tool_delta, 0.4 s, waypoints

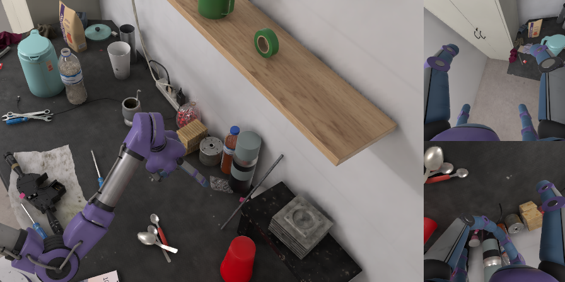R -49 1093 758, 22 95 22, 48 -31 83, 0, tips 0 -7 164, 121 0 174, 0 9 165, -121 0 175. L -1066 556 1191, 12 73 67, 99 -10 -6, 195, tips 0 110 179, 110 0 179, 0 -110 179, -110 0 179. Camera 1268, 5 78 62, 100 -7 0

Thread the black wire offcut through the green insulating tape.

R473532396487505534500t500505496i501500500m500492495r500500500 L500500500
